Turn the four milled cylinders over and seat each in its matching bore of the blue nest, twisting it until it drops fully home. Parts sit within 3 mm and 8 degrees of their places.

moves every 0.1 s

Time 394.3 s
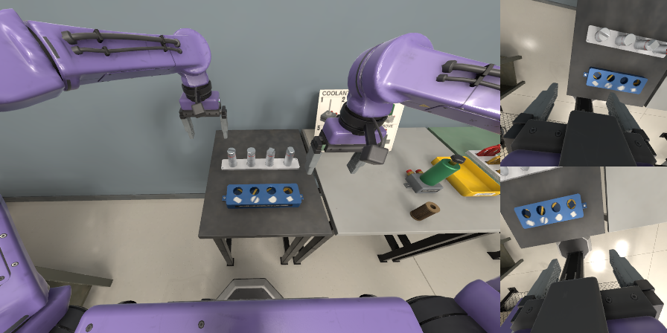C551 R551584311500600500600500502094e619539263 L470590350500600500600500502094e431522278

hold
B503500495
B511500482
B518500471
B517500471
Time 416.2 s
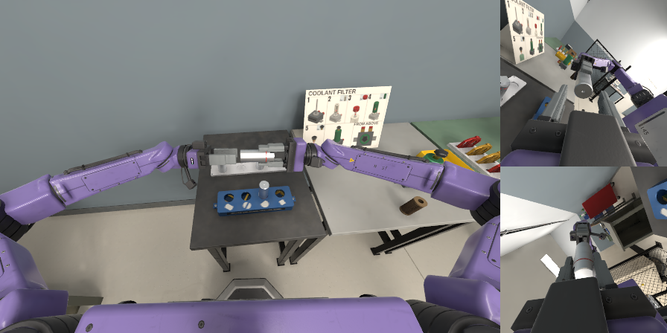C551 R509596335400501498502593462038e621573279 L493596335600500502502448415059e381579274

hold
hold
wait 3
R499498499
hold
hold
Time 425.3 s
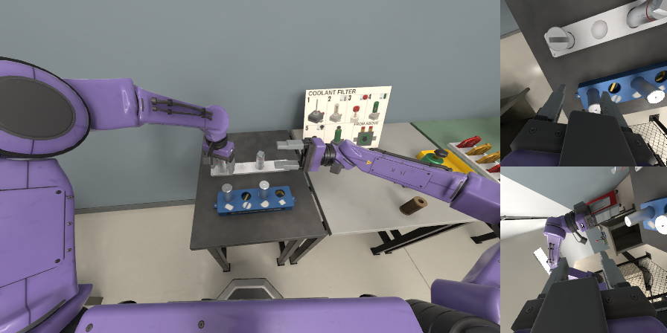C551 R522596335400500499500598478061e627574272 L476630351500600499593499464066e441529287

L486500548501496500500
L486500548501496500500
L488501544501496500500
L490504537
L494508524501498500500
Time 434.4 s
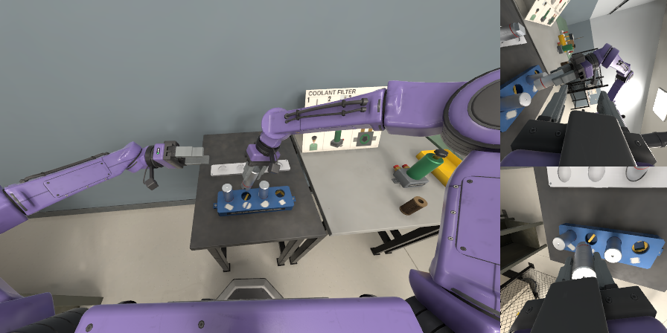C551 R503625334470595491589531533038e575533291 L470596334600500502501408460060e375574263

R491523497507493482500
R491523497506494483500
R493520497506495485500
R494516497505496488500
R497510498503497493500
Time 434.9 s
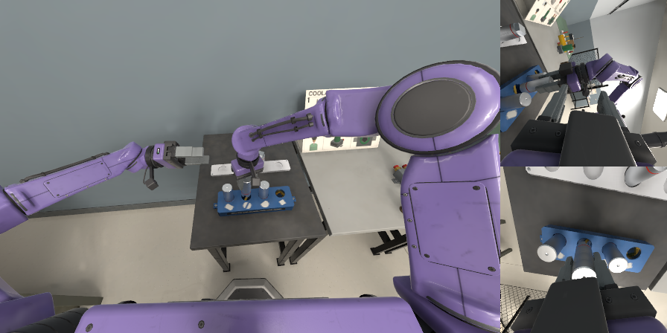C551 R499636333497600499590503543038e554532291 L470596334600500502501408460060e375574263

R499506499501499497500
hold
hold
hold
hold
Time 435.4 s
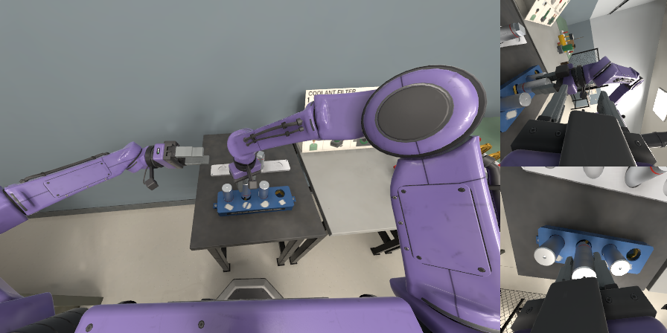C551 R498637333500600500590500544038e552533291 L470596334600500502501408460060e375574263

R500502499
R501506499
R502509499
R501510500
R500510500501502500500
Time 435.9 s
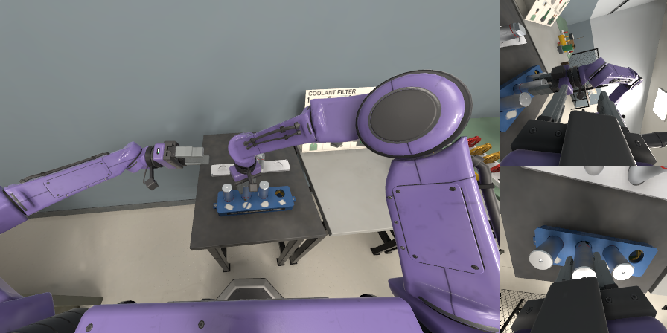C551 R499641333500600500590500544038e551534292 L470596334600500502501408460060e375574263

R500509500501505500500
R500507499500510500500
R500504499500514500500
R500502500500515500500
R501503500500515500500
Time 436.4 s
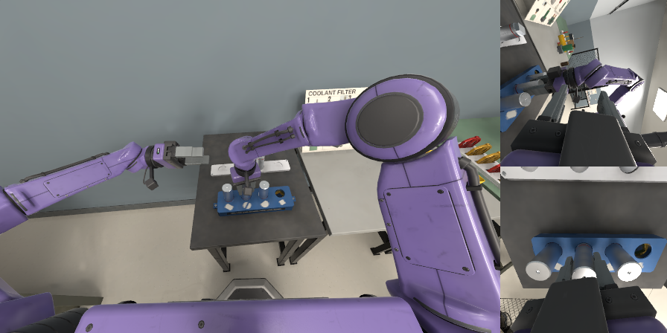C551 R499644333500600501597500526038e548535292 L470596334600500502501408460060e375574263

R500504500500510500500
R500506500
R500506500
R501506500
hold
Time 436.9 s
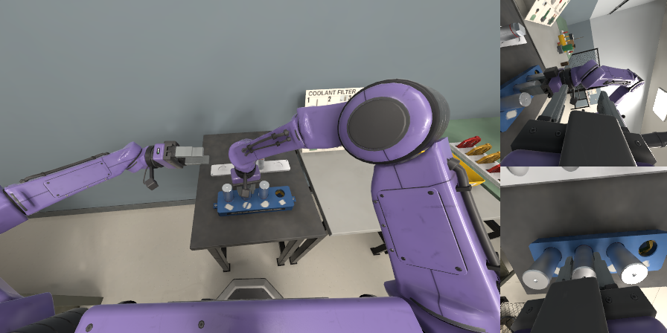C551 R499647333500600501598500520038e546536292 L470596334600500502501408460060e375574263

hold
hold
hold
R500503499500500500519
hold
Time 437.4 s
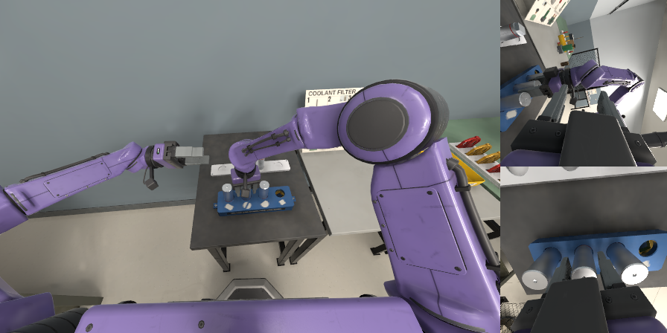C551 R499647333500600501598500520057e546536292 L470596334600500502501408460060e375574263

hold
hold
R500494500
R500485500
R500475500
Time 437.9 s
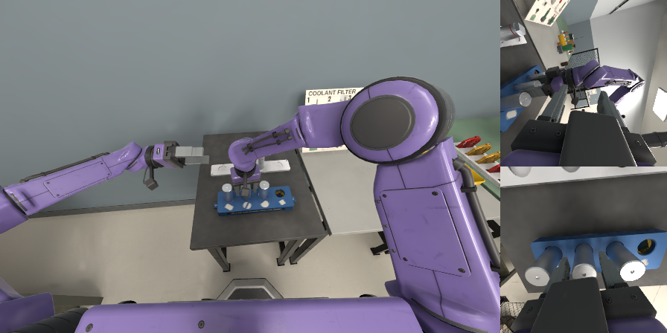C551 R499644333500600501598500520057e546535291 L470596334600500502501408460060e375574263

R500468500e512485491
R502466506500499500500e515488494
R506468517500498500500
R512476532499497500510
R516488543499496500500
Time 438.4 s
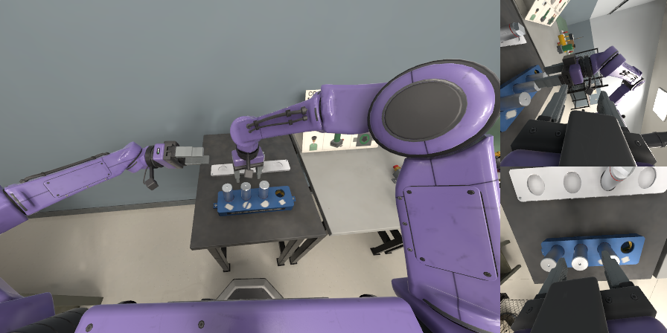C551 R501630341499600501597500523067e552531290 L470596334600500502501408460060e375574263

R518497550499496500500
R519500553500496500500
R519500553500496500500
R519500552501496500500
R518501548501496499500
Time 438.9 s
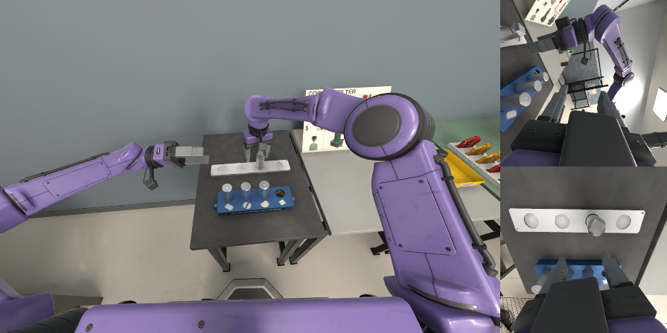C551 R510630366499600499596501530067e554544299 L470596334600500502501408460060e375574263

R516502543501496499500
R511506532
R506510520
R502510509
R500506503
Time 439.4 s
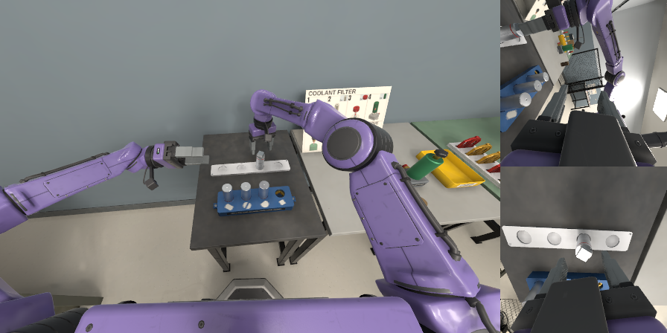C551 R514633377500600499595500532067e551558304 L470596334600500502501408460060e375574263

R500502500
hold
hold
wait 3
R500500501
hold
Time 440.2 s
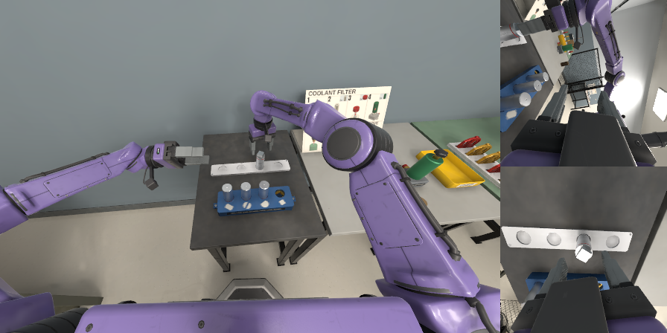C551 R515633377500600500595500532067e551558304 L470596334600500502501408460060e375574263

hold
hold
R500510500
R500520500
R501529500
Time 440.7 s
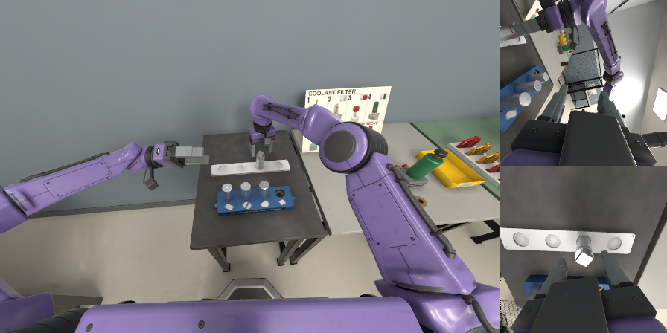C551 R514638377500600500595500532067e551560305 L470596334600500502501408460060e375574263

R501530501
R500527501500499500500
R500520500
R500511500
hold
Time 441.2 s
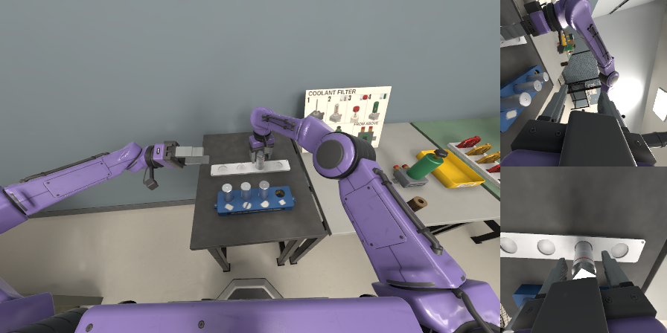C551 R515648377500600500594500533067e550567306 L470596334600500502501408460060e375574263

hold
R500500500500500500460
R500500500500500500460
R500500499500500500460
R500499500500500500463
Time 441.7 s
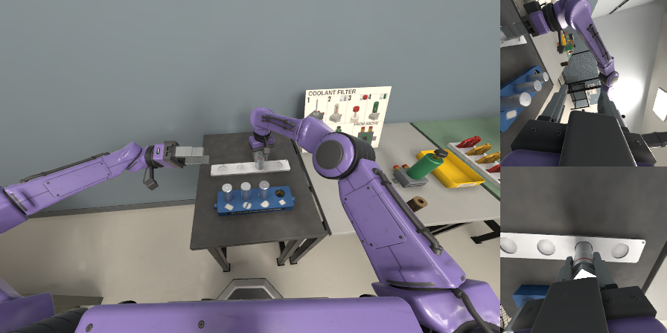C551 R515648377500600500594500533038e550567306 L470596334600500502501408460060e375574263

R501497500500500501500
R503487500500501506500 L503499500
R506472500500501511500e528477500 L505499500
R508456499499501516500e539471498 L509499499
R509446496498501519500 L511500499
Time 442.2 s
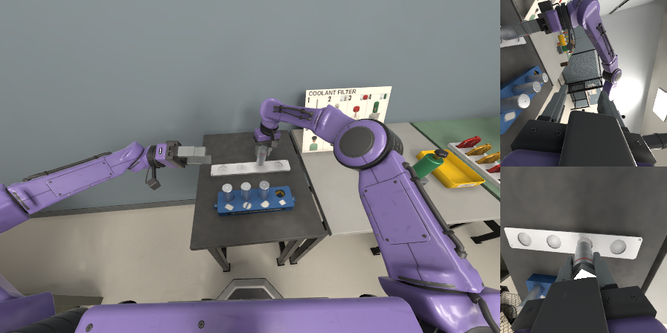C551 R517637377485599499594514532038e558560305 L472596334600500502501408460060e375574264

R507443491498501521500 L512500499
R503447485498501521500 L511500499
R499453479499500521500 L511500499
R497458474498500522500 L511500499
R496464470498501522500 L511500500
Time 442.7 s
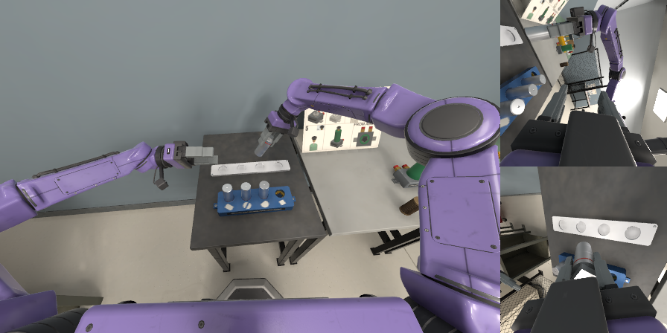C551 R517615369452588498584546530038e580547299 L477596334600500502500408460060e377573266

R495469468498501522500 L511500500
R494474467498501521500 L511500500
R493477468498500521500 L511500499
R493479469498500522500e542514482 L511500499
R494480471498501522500e540519483 L511500500
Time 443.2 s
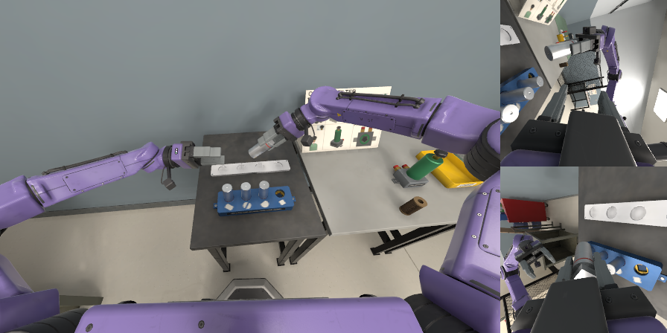C551 R514604354425566497563572527038e600547290 L483596334600500502501408460060e378573269

R495482473498501522500 L512499500
R495484474499501522500 L512499500499500500500
R494486475499500522500 L511499500
R494487476499501521500 L510500500
R494489478498501521500 L511500500e502504504
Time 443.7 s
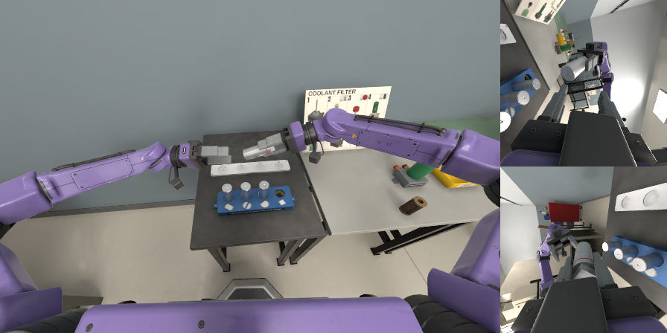C551 R511598342407537497535590525038e615558283 L488596334600500501501408461060e380573272

R494491479498501521500 L511500499e503504505
R495495482498500522500 L510500500
R497497486499500521500 L508499500
R498500491499501518500 L506500500
R499501494499501514500 L504500500
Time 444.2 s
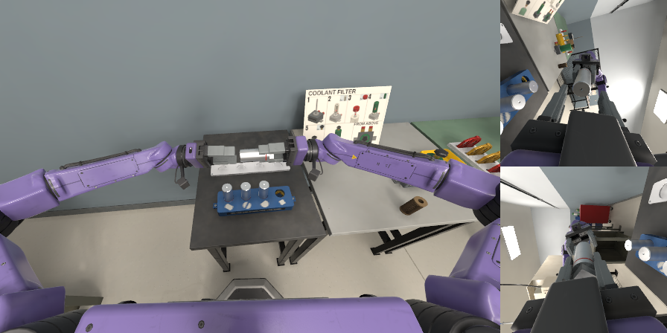C551 R509596335400506498505597522038e622572279 L492596334600500501501408461060e381573275

R499501497499501509500
R500500498500500504500
L500500499
hold
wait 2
R491499500 L508499500
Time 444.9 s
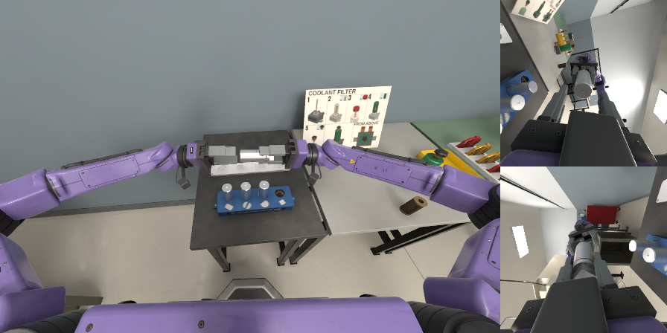C551 R509596335400500498500597522038e622575279 L493596334600500502501408461060e382573275

R483499500 L516499500
R480499500 L518500501
R484500500500500501500 L515500501
R491499499
hold
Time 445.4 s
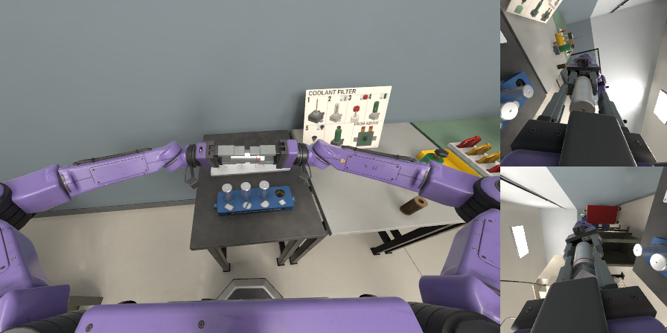C551 R502596335400500498500597522038e619575283 L499596335600500501500408461060e385573279

hold
L500500499500500500460
L500500500500500500460
L500500500500500500460
L500500499500500500490
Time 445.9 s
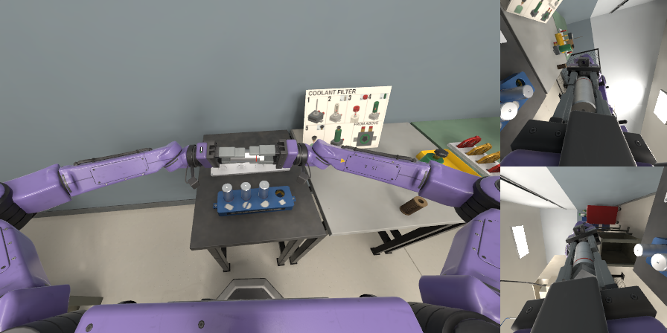C551 R502596335400500498500597522038e619575283 L499596335600500501500408461037e385574279

R500500500500500500522 L500499499500500500490
L500499499500500500490
hold
hold
R500500499
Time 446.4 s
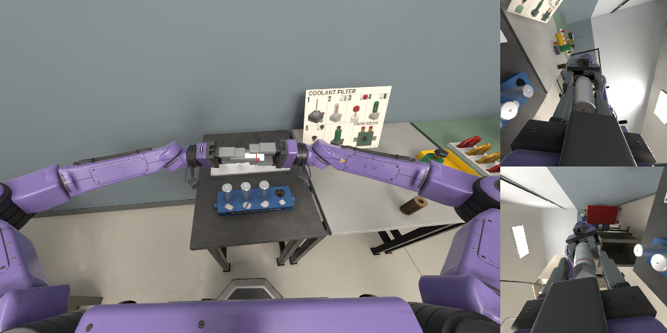C551 R502596335400500498500597522060e619575283 L499596335600500502501408461037e385573279

Le498511499
Re500497500 Le497522497
L500500500e497528495
Re499503500 Le498531495
Le499529495
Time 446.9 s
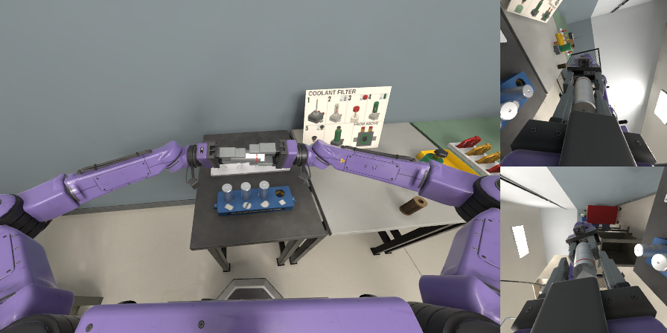C551 R502596335400500498500597522060e619575283 L499596335600500501501408461037e384582277

Le500528495
Le502529495
Le503529495
Le504529494
R503499500 L500498500500500501500e504524495
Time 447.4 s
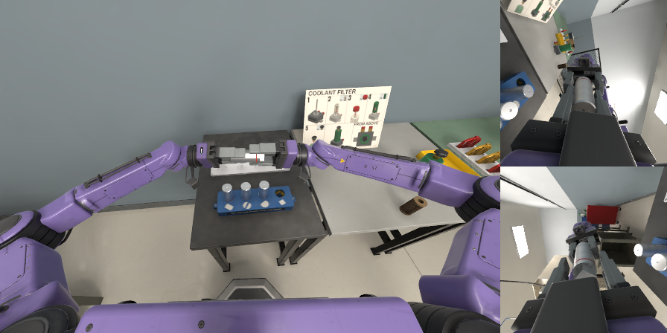C551 R502596335400500498500597522060e619575283 L499596335600501501501408461037e384596275

R515500500 L500496500500499505500e501507498
R529500500 L502494499499499511500e498488503
R543499500 L507495498498499516500e498472509
R552499500 L513499498497498519500e502467514
R556500500 L518504500497498520500
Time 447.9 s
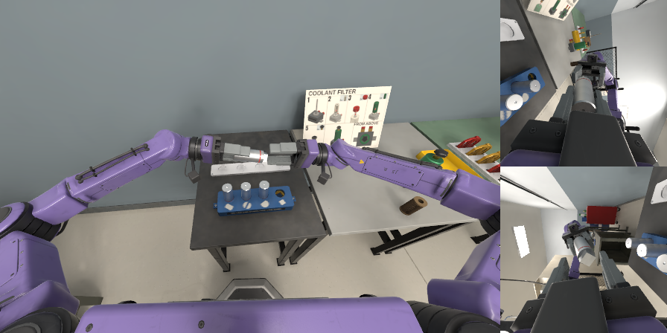C551 R519596335400500499500597522060e625575275 L502595335597523503523410464037e385590278

R556500500 L522508500498498520500
R556501501 L524511501498498521500
R556500501 L524513501498497521500
R556500500 L523514501497497521500
R555500500 L522515500497497520500
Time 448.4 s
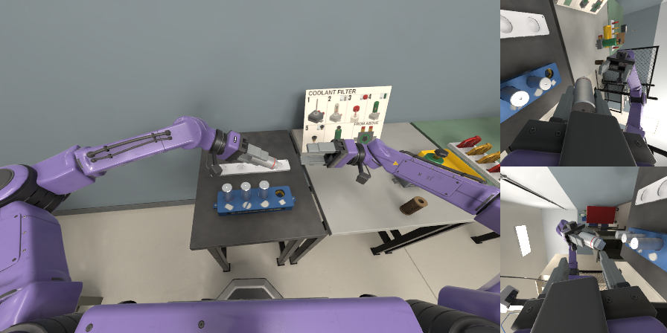C551 R546596335400500499500597522060e632576262 L514602335583555505553421469037e394573288

R549500500 L522517500498498520500e534470521
R542500500 L521519500498498520500e537472519
R530500500 L519520501498498521500e540473517
R521500500 L517521501498497521500e543475515
R510499500 L516521501498497520500
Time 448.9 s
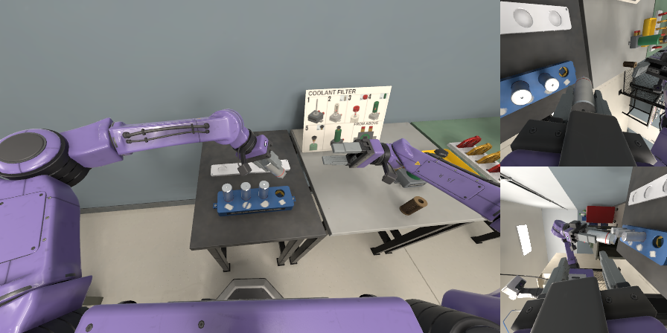C551 R562596335400500498500597523060e633577256 L523612335560580505578443474037e412560297

R504499500 L515523500498497520500
L514524500497498520500
L513525500497498521500
L512526501498498521500
L511526501498498520500
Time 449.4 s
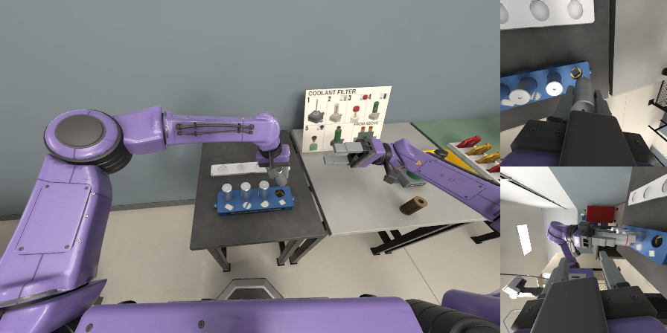C551 R562596336400500498500597522060e633577256 L530624336529596503594473479037e436553301

L510527500498498520500e552507501
L509526500498498519500e552513500
L508523500499498517500e543516498
L506518500499498513500e535516498
L503513500499499507500
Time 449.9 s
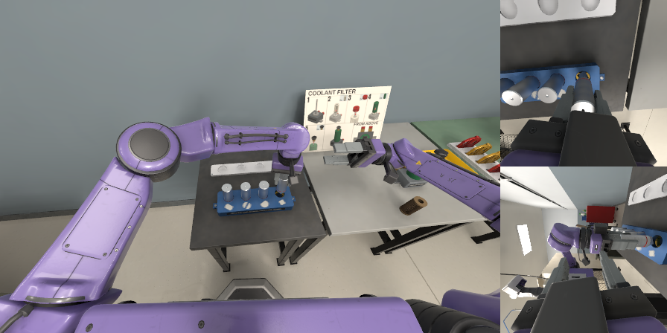C551 R562596336400500498499597522060e633577256 L533636336501600500599499483037e458559301

L501508500
hold
hold
hold
hold
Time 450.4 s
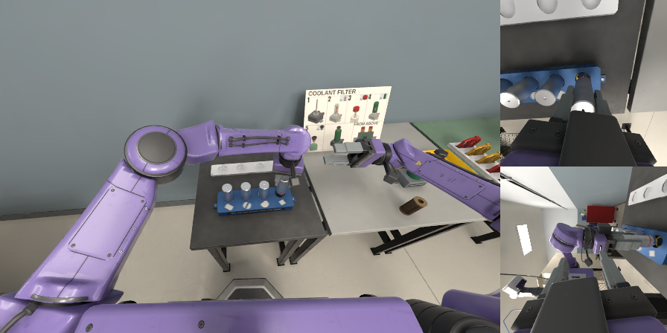C551 R562596336400500498499597522060e634577256 L534637336501600500598499483037e460561301

L499502500
L498506500501499501500
L498509500
L499510500500500500500
L500510500500502499500
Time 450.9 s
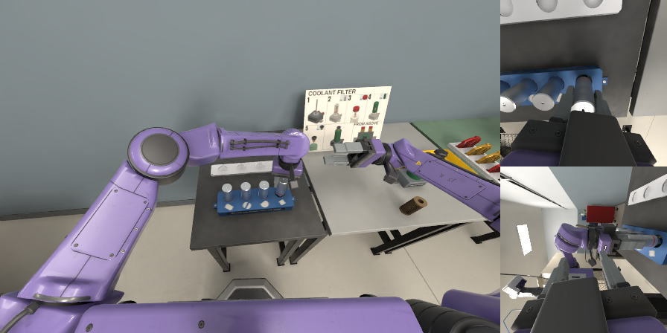C551 R562596336400500498499597522060e633577256 L533641337500600500599500483037e461562301

L500510500500505500500
L500507500500509500500
L500504499500513500500
L500502499500515500500
L500502499500515500500
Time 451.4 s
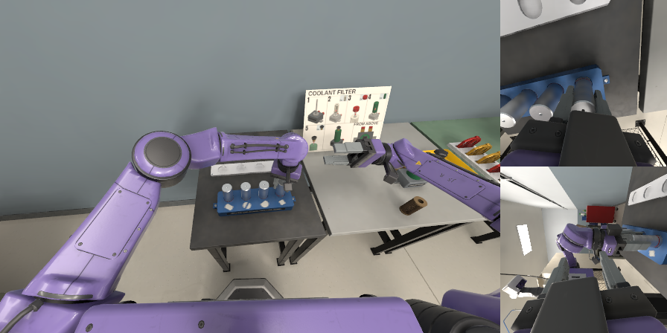C551 R562596336400500498499597522060e633577256 L533644336500600500594500466037e461564301

L500503500500510500500
L499505500
L500506500e499507501
L500506500
L500504500
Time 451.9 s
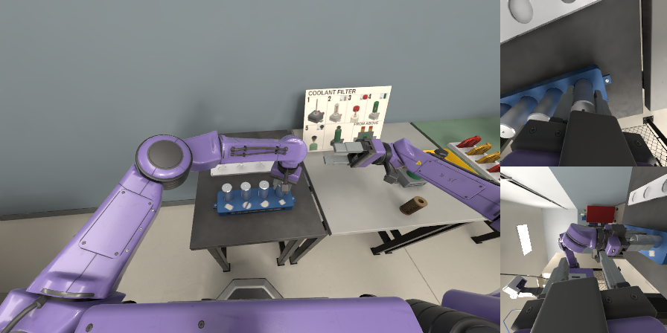C551 R562596336400500498500597522060e633577256 L533647337500600500592500460037e461567302

hold
hold
hold
L499502499500500500519
hold
hold
